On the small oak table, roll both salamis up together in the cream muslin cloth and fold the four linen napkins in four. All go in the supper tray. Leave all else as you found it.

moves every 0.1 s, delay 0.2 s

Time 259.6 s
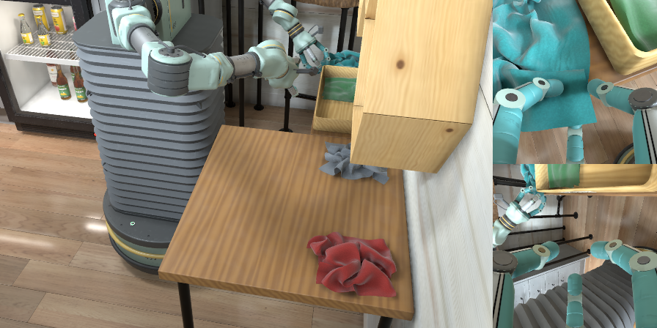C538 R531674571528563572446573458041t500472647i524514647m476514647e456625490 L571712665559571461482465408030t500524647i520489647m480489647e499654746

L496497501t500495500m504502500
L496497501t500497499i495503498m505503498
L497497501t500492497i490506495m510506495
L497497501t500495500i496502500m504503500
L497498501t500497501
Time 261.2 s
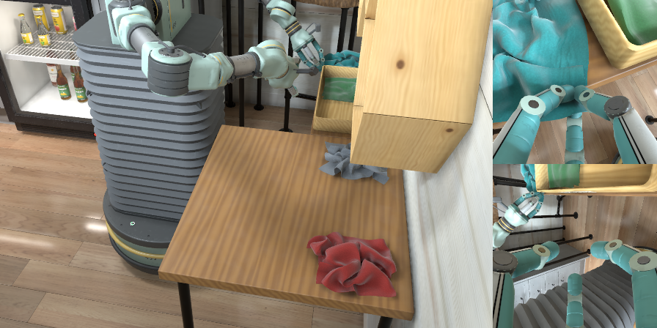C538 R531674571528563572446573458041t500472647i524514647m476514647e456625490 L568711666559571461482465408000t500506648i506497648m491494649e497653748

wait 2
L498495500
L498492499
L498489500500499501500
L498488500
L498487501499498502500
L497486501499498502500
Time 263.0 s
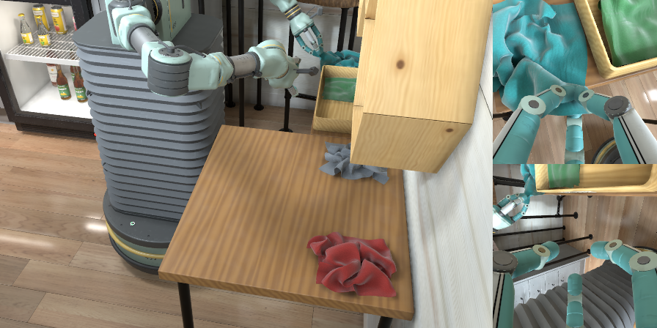C538 R531674571528563572446573458041t500472647i524514647m476514647e456625490 L566695667556575464495460408000t500505648i506497648m492494649e498647749

L494470501496490507500
L494468501495489508500
L493468501495488508500
L493467501495488508500
L493466501495487508500
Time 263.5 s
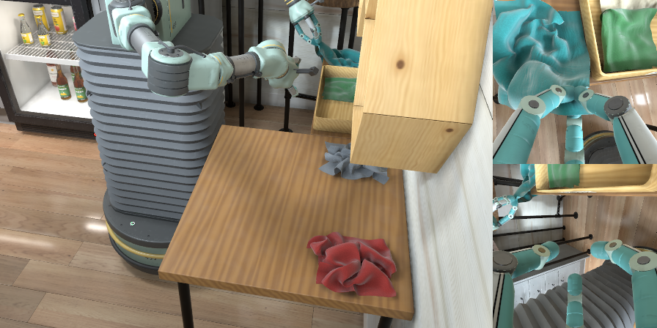C538 R531674571528563572446573458041t500472647i524514647m476514647e456625490 L564684668553578467511455411000t500505648i506497648m492494649e500641749

L493465501495486508500
L493465501494485508500
L493466501494484507500
L493466500493484506500
L493466500493483506500
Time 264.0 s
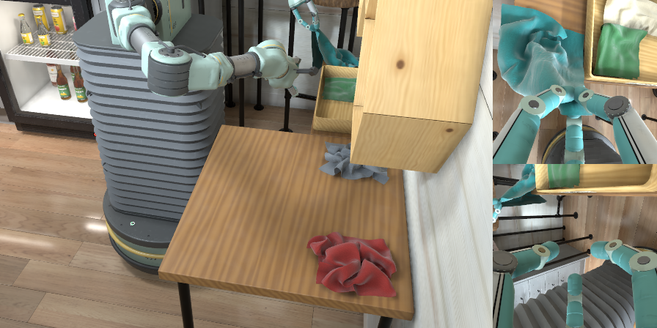C538 R531674571528563572446573458041t500472647i524514647m476514647e456625490 L561671668550582471533451419000t500505648i506497648m492494649e502635748

L493465499492482506500
L494464499491481506500
L494464498491481506500
L494464497491480506500
L493464496490479506500
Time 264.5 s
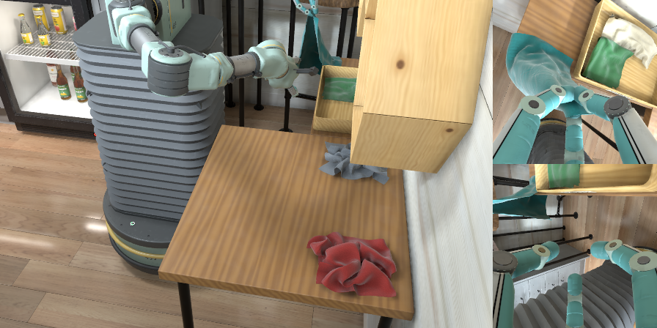C538 R531675570528563572446573458041t500472647i524514647m476514647e456625490 L559657668549583475556447436000t500505648i506497648m492494649e505630746

L493466496490480505500
L495475497493485503500
L497485499
L498494500499497501500
hold
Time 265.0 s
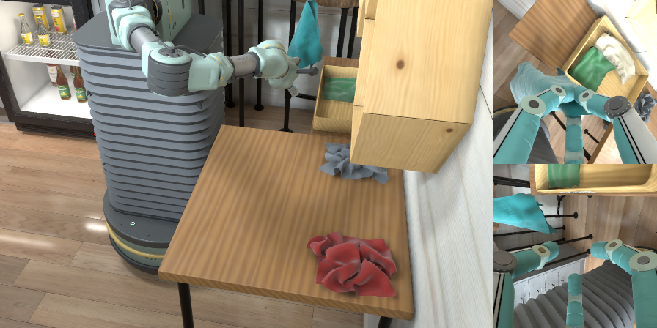C538 R531675570528563572446573458041t500472647i524514647m476514647e456625490 L557644667550584477574445460000t500505648i506497648m492494649e509623742

hold
hold
L499499500
hold
L498492499498495501500
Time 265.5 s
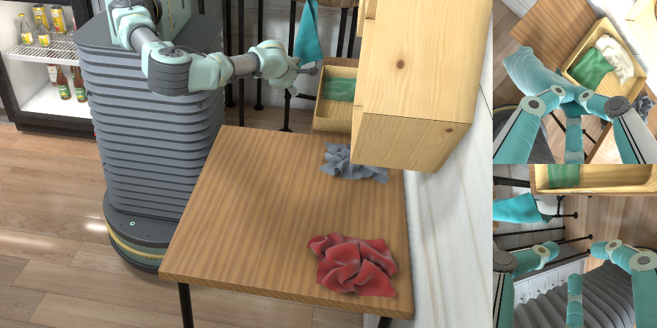C538 R531675570528563572446573458041t500472647i524514647m476514647e456625490 L557644667549584478574446461000t500505648i506497648m492494649e509623741

L496482497494488503500
L494472495491482504500
L493468494490480504500
L493468493491479504500
L493470493491480504500
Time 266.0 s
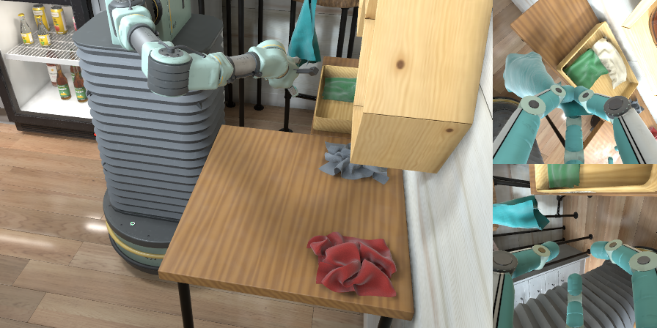C538 R531674571528563572446573458041t500472647i524514647m476514647e455625490 L556640666549584478579446471000t500505648i506497648m492494649e510620740

L494472491491480504500
L493472490491480503500
L493472487491480502500
L492472486491480501500
L492474484491480500500e506474482
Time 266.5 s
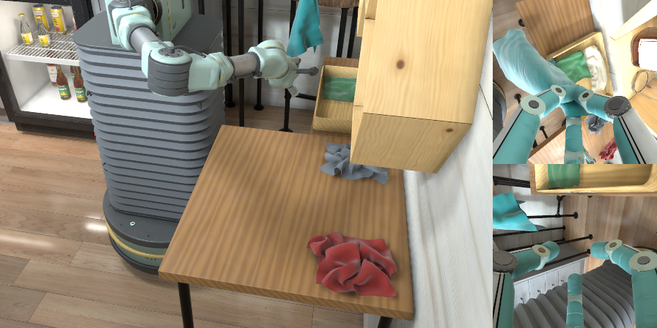C538 R531675570528563572446573458041t500472647i524514647m476514647e455625490 L554627663551584482586449505000t500505648i506497648m492494649e514613734

L491475483491481500500e504471481
L491477482491481500500e502470482
L492479481491483500500e504475480
L493482480491484500500e504478480
L493484480491485500500e504480480
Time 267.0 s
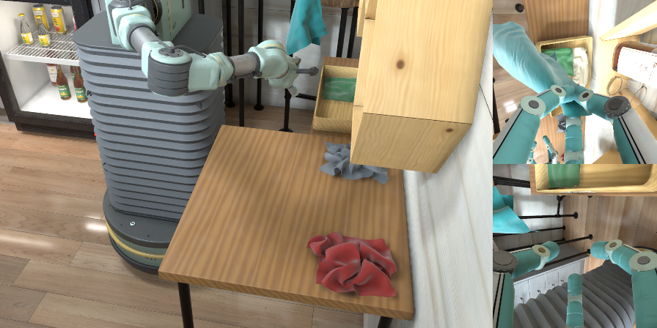C538 R531674570528563572446573458041t500472647i524514647m476514647e456625490 L551617656554583486581453535000t500505648i506497648m492494649e516602726

L494487480491486501500e504483481
L494490481491487501500e504486481
L495492481492488502500e503487482
L494494481492489501500e504490482
L495495481493489501500
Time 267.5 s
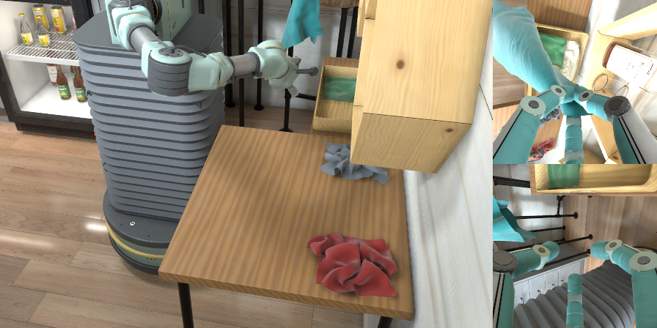C538 R531675570528563572446573458041t500472647i524514647m476514647e456625490 L549612648556582488573458555000t500505648i506497648m492494649e517593719

L495495481493490501500
L495495481494491501500
L495495481494492501500e503491482
L494496481494492501500e502491483
L495497482494493501500
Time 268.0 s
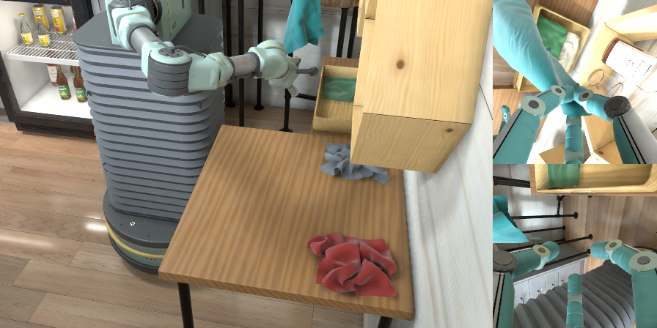C538 R531675570528563572446573458041t500472647i524514647m476514647e456625490 L547610640556582488563467570000t500505648i506496648m492494649e519589711

L495497482495493501500
L495498483496494501500
L495498484496494501500
L496499485496495501500
L497499489
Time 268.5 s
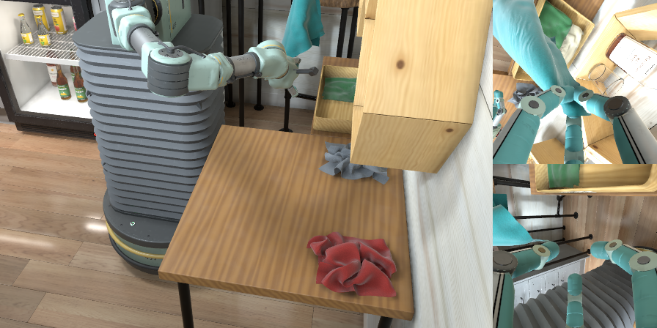C538 R531675570528563572446573458041t500472647i524514647m476514647e455625490 L545609632556582488556473578000t500505648i506496648m492494649e520586704

L498499494498498500500
hold
hold
hold
hold
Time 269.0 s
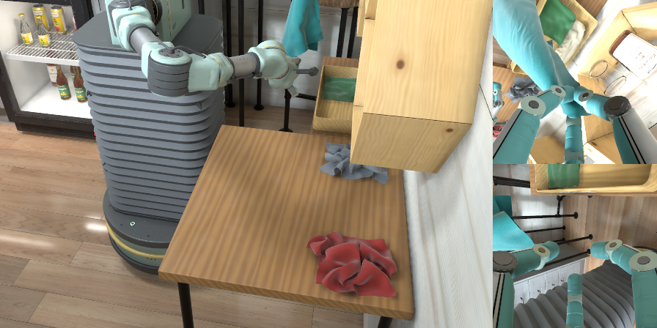C538 R531675570528563572446573458041t500472647i524514647m476514647e455625490 L544609628556582488553476581000t500505648i505496648m492494649e521585700

hold
L499499503
hold
L499499503
hold
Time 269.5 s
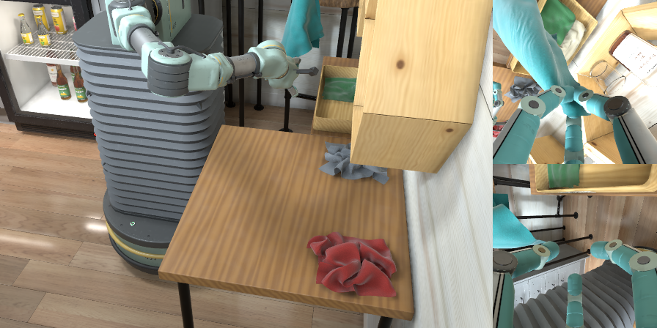C538 R531675570528563572446573458041t500472647i524514647m476514647e455625490 L544609628556582488553476581000t500505648i505496648m492494649e521586700

hold
hold
hold
hold
hold
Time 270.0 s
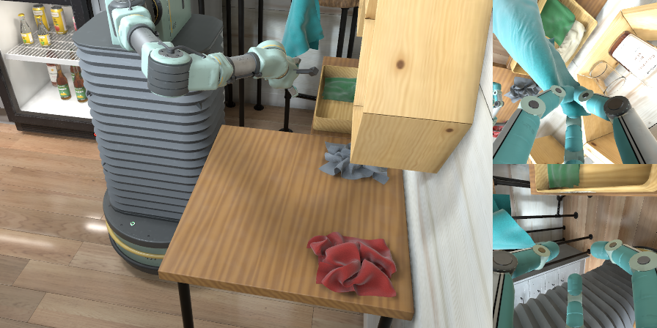C538 R531675570528563572446573458041t500472647i524514647m476514647e455625490 L544609628556582488553476581000t500505648i505496648m492494649e521586700

hold
hold
hold
hold
hold
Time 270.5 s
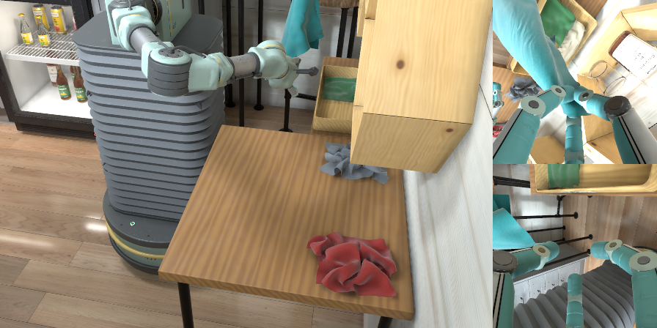C538 R531675570528563572446573458041t500472647i524514647m476514647e455625490 L544609628556582488553476581000t500505648i505496648m492494649e521586700

hold
hold
hold
hold
hold
